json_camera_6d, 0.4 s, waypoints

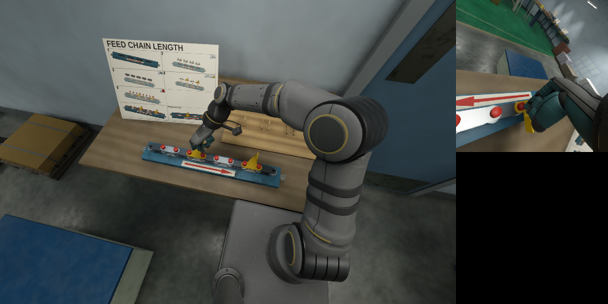R -87 -7 641, 1 50 87, -89 40 -22, 0, tips 18 37 68, 15 41 105, 5 37 63. Base. Head 13 60. Camera 1491, 0 -50 -87
{"arm": {"position": [-0.087, -0.007, 0.641], "rotation": [0.458, 0.768, -0.447, -0.889, 0.400, -0.224], "gripper": 0.000, "thumb": [0.018, 0.037, 0.068], "index": [0.015, 0.041, 0.105], "middle": [0.005, 0.037, 0.063]}, "base": [0.000, 0.000, 0.000], "head": [0.228, 1.047]}

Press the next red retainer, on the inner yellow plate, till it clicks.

{"arm": {"position": [-0.090, 0.001, 0.655], "rotation": [0.451, 0.773, -0.446, -0.893, 0.390, -0.226], "gripper": 0.000, "thumb": [0.018, 0.037, 0.068], "index": [0.014, 0.040, 0.105], "middle": [0.005, 0.037, 0.062]}, "base": [0.000, 0.000, 0.000], "head": [0.229, 1.047]}
